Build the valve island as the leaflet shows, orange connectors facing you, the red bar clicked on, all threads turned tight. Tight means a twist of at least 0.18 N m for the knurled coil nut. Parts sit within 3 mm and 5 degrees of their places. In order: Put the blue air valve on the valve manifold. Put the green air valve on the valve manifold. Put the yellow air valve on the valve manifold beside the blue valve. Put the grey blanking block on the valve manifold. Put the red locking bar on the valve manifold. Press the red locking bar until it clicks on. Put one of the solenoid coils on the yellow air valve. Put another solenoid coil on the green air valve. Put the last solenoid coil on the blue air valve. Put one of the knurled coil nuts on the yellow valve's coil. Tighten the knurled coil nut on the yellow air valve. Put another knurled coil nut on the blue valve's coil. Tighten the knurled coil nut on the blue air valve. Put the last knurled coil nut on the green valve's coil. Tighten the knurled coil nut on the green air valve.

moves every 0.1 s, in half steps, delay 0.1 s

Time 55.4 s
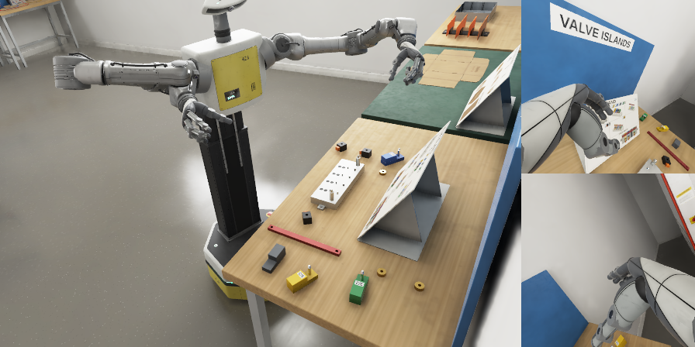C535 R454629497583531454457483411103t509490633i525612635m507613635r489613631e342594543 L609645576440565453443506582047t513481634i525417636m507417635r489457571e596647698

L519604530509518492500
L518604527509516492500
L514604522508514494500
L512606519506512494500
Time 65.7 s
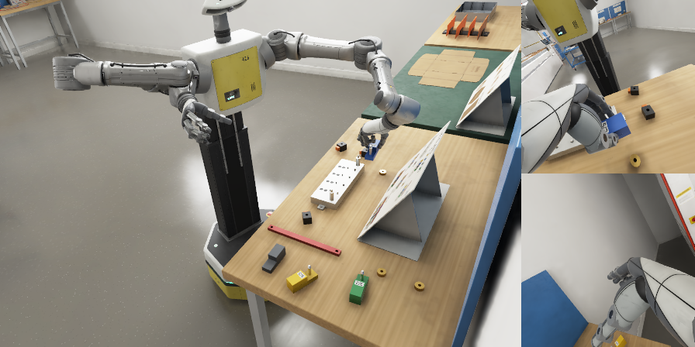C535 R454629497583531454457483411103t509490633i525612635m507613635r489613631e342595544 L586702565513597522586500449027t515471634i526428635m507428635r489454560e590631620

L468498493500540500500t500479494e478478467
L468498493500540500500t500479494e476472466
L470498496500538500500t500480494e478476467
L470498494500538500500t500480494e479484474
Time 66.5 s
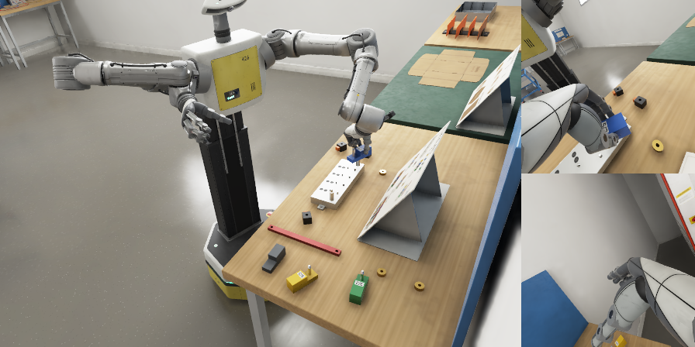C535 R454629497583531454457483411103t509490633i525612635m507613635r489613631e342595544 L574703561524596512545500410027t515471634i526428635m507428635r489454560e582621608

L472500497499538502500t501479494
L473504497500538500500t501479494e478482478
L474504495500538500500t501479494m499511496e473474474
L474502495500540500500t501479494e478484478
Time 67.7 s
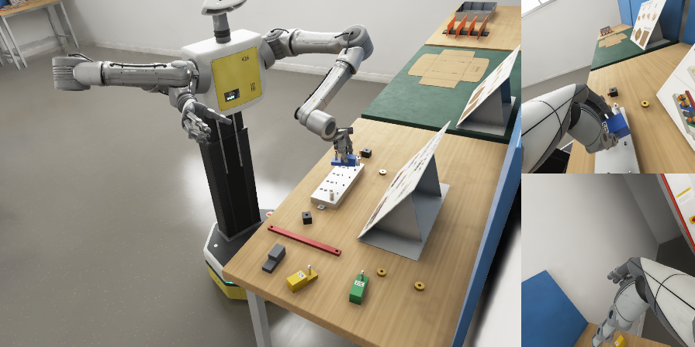C535 R454629497583531454457483411103t509490633i525612635m507613635r489613631e342595544 L558708556523597489458500409027t515471634i526428635m507428635r489454560e574616600

L495532502500530500500t500480494
L497540503500520500500t500479494
L499538504t500479494
L501524504t500479494
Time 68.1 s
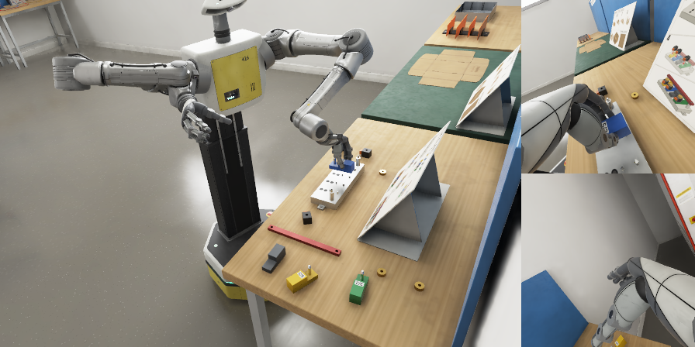C535 R454629497583531454457483411103t509490633i525612635m507613635r489613631e342595544 L557715556521597486443501418027t515471634i526429635m507428635r489454560e574621599

Lt500479494
Lt500479494
Lt500479494
L499498502t500479494
Lt501479494
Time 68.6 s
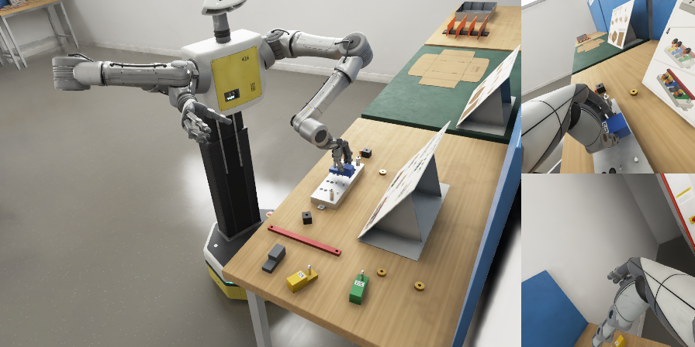C535 R454629497583531454457483411103t509490633i525612635m507613635r489613631e342595544 L557717556521597486443500418027t515471634i526429635m507428635r489454560e574621599

Lt501479494
L501498503499500502500t501479494
L501500503501498503500t501479494
L501502503501498503500t501479494
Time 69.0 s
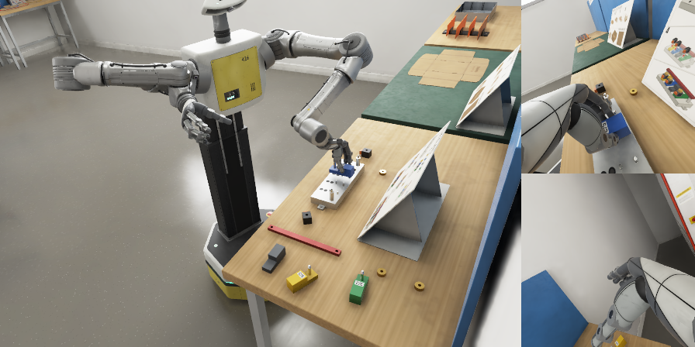C535 R454629497583531454457483411103t509490633i525612635m507613635r489613631e342595544 L557718555521597486443500418027t515471634i526429635m507428635r489454560e574622599

L501502503501498503500t501479494
L501504503501498503500t501479494
L501506503t501479494
L499508502t501479494
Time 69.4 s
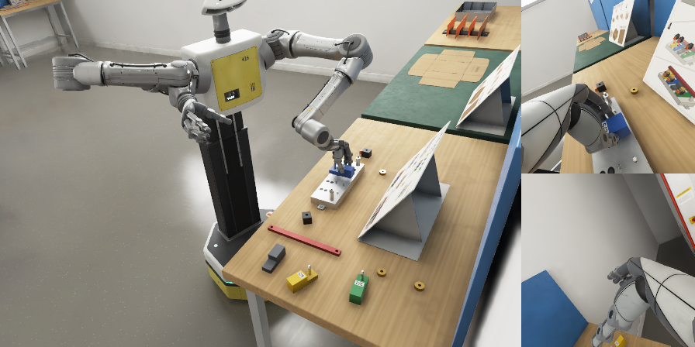C535 R454629497583531454457483411103t509490633i525612635m507613635r489613631e342595544 L557719555519597487444500417027t515471634i526429635m507428635r489454560e574623599

L499508502t501479494
L499510502t501479494
L499510502t501479494
Lt501479494
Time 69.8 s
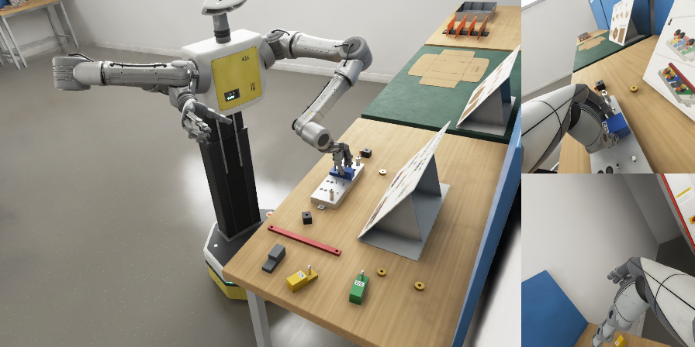C535 R454629497583531454457483411103t509490633i525612635m507613635r489613631e342595544 L557721555519597488444500417027t515471634i526428635m507428635r489454560e574624599

Lt501479494
L501500503499500502500t501478493i498511497m499511495
Lt501478493
L499498502500500500500t501478493m499512496
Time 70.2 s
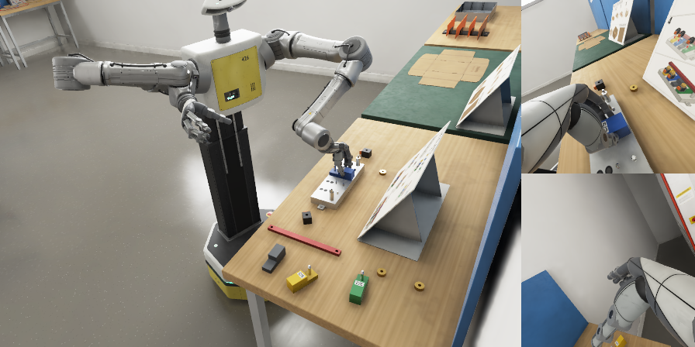C535 R454629497583531454457483411103t509490633i525612635m507613635r489613631e342595544 L557722555519597487444500417027t515471634i526428635m507428635r489454560e574625599

Lt501478493
Lt501478493
Lt501478494
Lt501480494m500511496
Lt500491498i499505499m500505498
Lt500500499i500499500m499500500
Lt500501500m500499500
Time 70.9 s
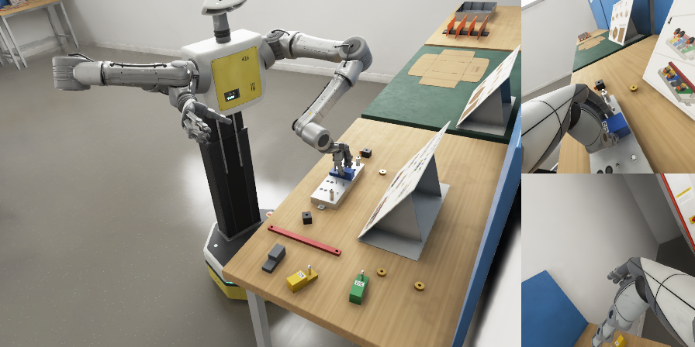C535 R454629497583531454457483411103t509490633i525612635m507613635r489613631e342595544 L557721555519597488444500417028t515471634i526427635m507427635r489454560e574625598

hold
Lt500501500i500499500m500499500
Lt500502500i500499500m500499500
Lt500503500i500498500m500498500
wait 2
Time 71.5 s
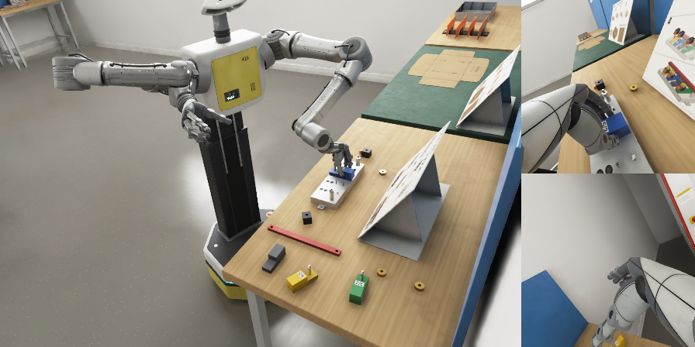C535 R454629497583531454457483411103t509490633i525612635m507613635r489613631e342595544 L557721555519597488444500417034t515474634i526424636m507424636r489454560e574625598

Lr500502505
Lr501503507
Lr501503507
Lr500501506
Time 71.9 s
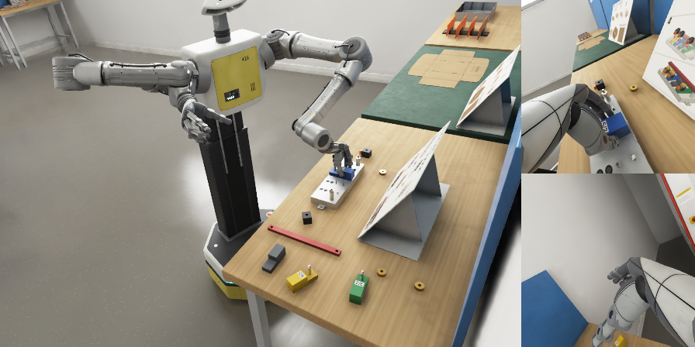C535 R454629497583531454457483411103t509490633i525612635m507613635r489613631e342595544 L557721555519597488444500417036t514475634i526423636m507423636r489457567e574625598

hold
L502500505
hold
L502500505
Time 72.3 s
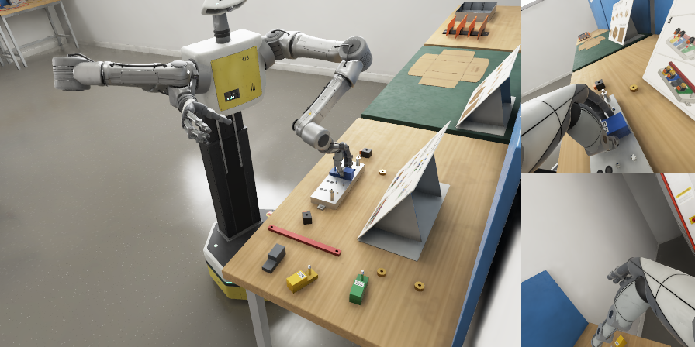C535 R454629497583531454457483411103t509490633i525612635m507613635r489613631e342595544 L558722555519597488444500417036t514475634i526423636m507423636r489457571e574625599

hold
hold
L499482504
L499464504t500502500i500499500m500499500
L499446504498506499500t499505500i500495500m500495500
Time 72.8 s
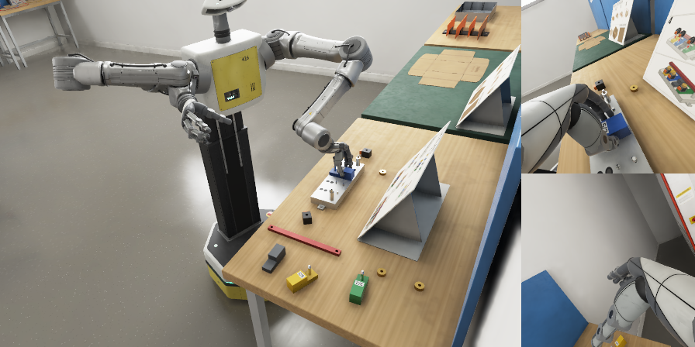C535 R454629497583531454457483411103t509490633i525612635m507613635r489613631e342595544 L558721556519597488444500417036t514475634i526423636m507423636r489457571e574624599

L499440504497514497500t499506500i500494500m500495500
L501456504494522494500
L501478503492528491500
L504492499492532491500
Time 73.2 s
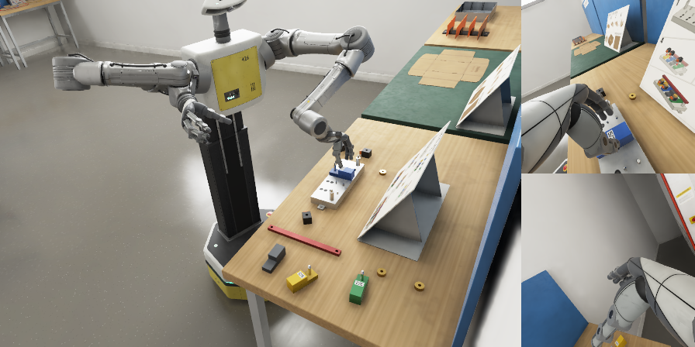C535 R454629497583531454457483411103t509490633i525612635m507613635r489613631e342595544 L557710556520597483437499422047t513480634i526418636m507418636r489457571e576616601

L504494495492534491500
L505494491490534492500
L506492487489534494500
L510490482489534494500
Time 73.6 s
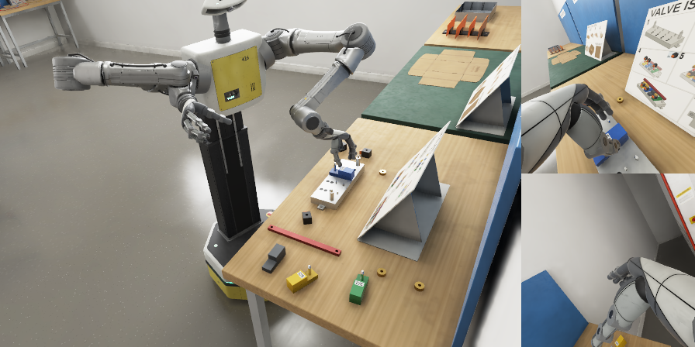C535 R454629497583531454457483411103t509490633i525612635m507613635r489613631e342595544 L558709553520594472419500442048t513481634i526417636m507418636r489457571e577614604

L512490479487534494500
L512492472487534494500
L515494469487532495500
L517494462489532496500
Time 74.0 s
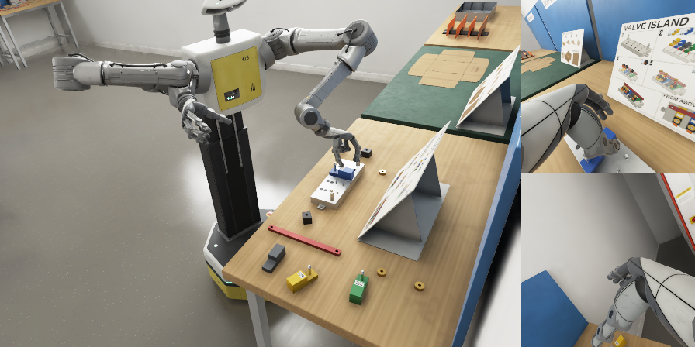C535 R454629497583531454457483411103t509490633i525612635m507613635r489613631e342595544 L560707548517591461408500461048t513481634i526417636m507418636r489457571e579613606

L521496452488534498500
L525496441486534497500
L527496433485534499500e504488508
L528496431485532499500e489472494
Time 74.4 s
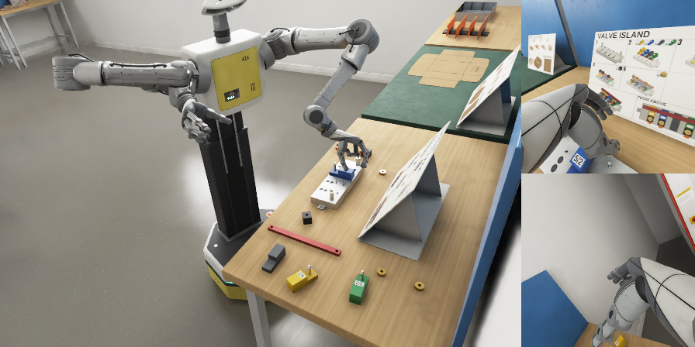C535 R454629497583531454457483411103t509490633i525612635m507613635r489613631e342595544 L564706537508587451401500483048t513481634i526417636m507418636r489457571e582613610

L527496435487530500500e486470491
L522498448491524501500e490484492
L517496462493518502500e494494494
L511498481e496500494
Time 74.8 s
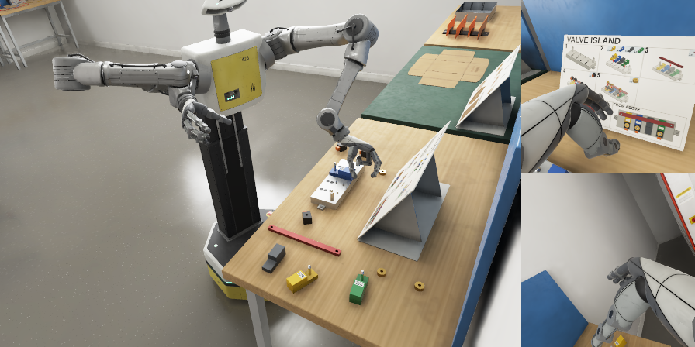C535 R454629497583531454457483411103t509490633i525612635m507613635r489613631e342595544 L568706523498583444400500505048t513481634i526417636m507418636r489457571e579608608

hold
L501498503498500499500
hold
hold
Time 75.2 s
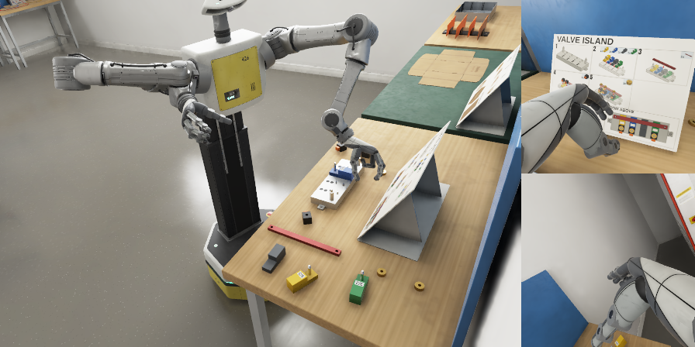C535 R454629497583531454457483411103t509490633i525612635m507613635r489613631e342595544 L569706520495582443400500508048t513481634i526417636m507418636r489457571e579607608

hold
B502494500
B506483500
B511470500
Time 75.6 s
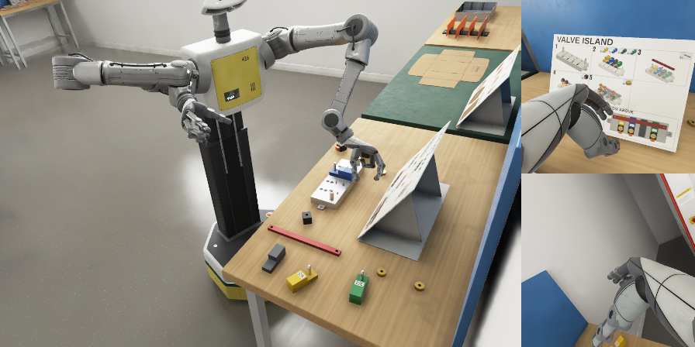C535 R453629496583531454457482411103t509490633i525612635m507613635r489613631e340594541 L568706519495582442400500508048t513481634i526417636m507418636r489457571e577607605

B516459500
B519449500
B522443500
B523439500
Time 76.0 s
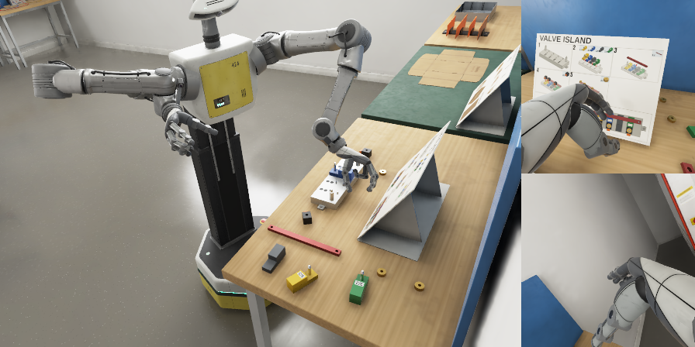C535 R442629480583531454457483411103t509490633i525612635m507613635r489613631e332595529 L558706503495582443400500509048t513481634i526417636m507418636r489457571e569608593

B523438499
B522439499
B521444500
B518452500
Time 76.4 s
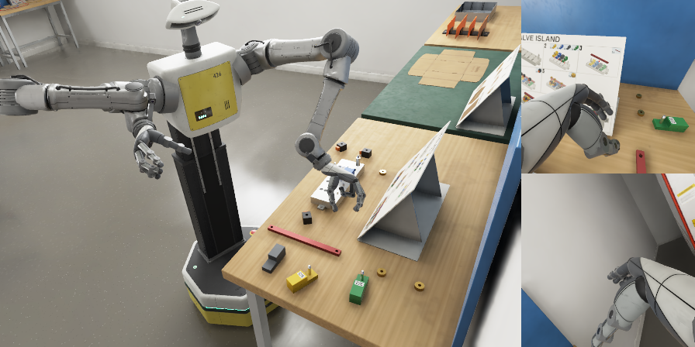C535 R426629457583531454457483411103t509490633i525612635m507613635r489613631e316595507 L542706481495582443400500509048t513481634i526417636m507418636r489457571e554607571

B514461500
B510473500
B506485500
hold
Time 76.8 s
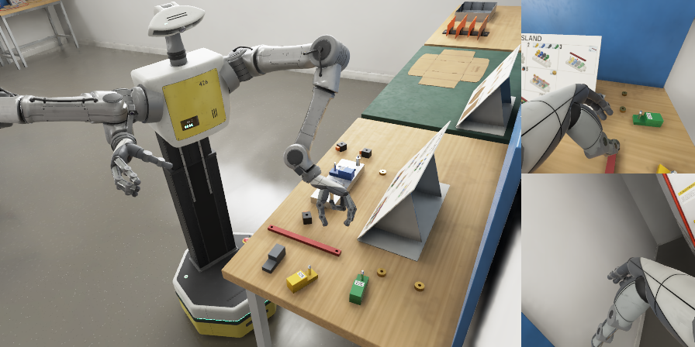C535 R417630444583531454457483411103t509490633i525612635m507613635r489613631e306594491 L533706467495582443400500509048t513481634i526417636m507418636r489457571e543607556

hold
hold
hold
hold
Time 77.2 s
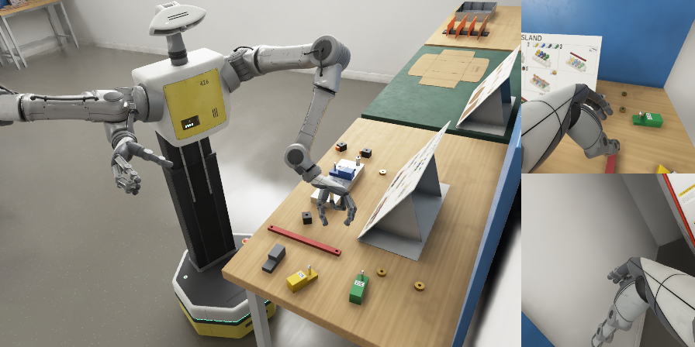C535 R418629445583531454457482411103t509490633i525612635m507613635r489613631e306594491 L533706468495582443400500508048t513481634i526417636m507418636r489457571e543607555

hold
hold
hold
hold
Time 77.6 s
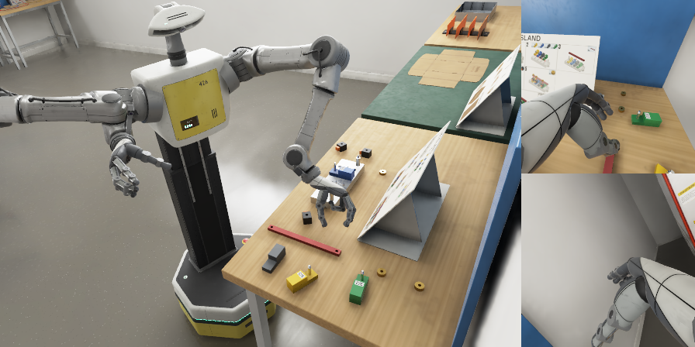C535 R417629444583531454457483411103t509490633i525612635m507613635r489613631e305595491 L533706468495582443400500509048t513481634i526417636m507418636r489457571e543607555

hold
L503500484498506499500e494502492
L509500463496510501500e490504486
L520502437493516502500e483508477
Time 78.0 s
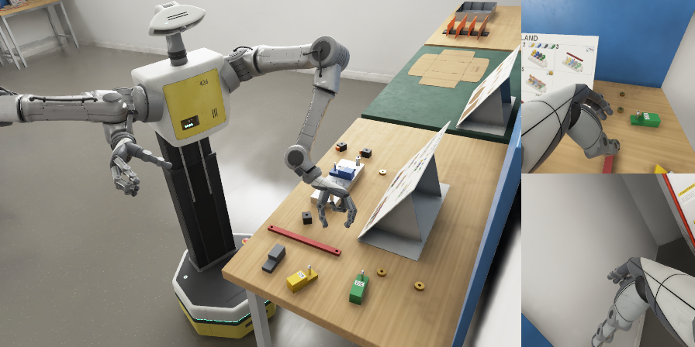C535 R418629445583531454457483411103t509490633i525612635m507613635r489613631e306594491 L533706465494581442401500511048t513481634i526417636m507418636r489457571e542607555

L530506419493522502500e483520475
L536510407490528503500e489538477
L538512403489530502500e495560479
L536522407488530504500e497578484
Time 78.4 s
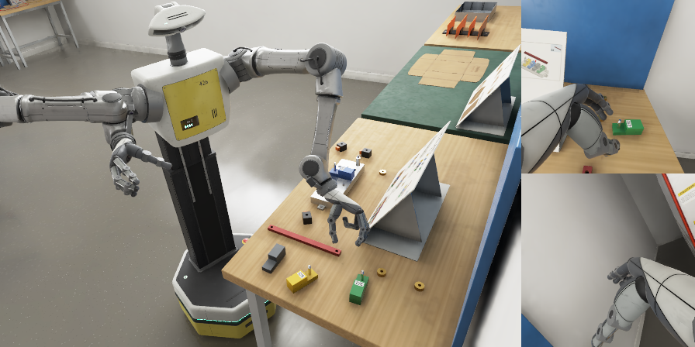C535 R418629444583531454457483411103t509490633i525612635m507613635r489613631e306594491 L539709445481578440405500530048t513481634i526417636m507418636r489457571e539614549

L535528417488528504500e492590480
L526530443490522503500e494586487
L515526469493516502500e499574497
L507516492e501546503
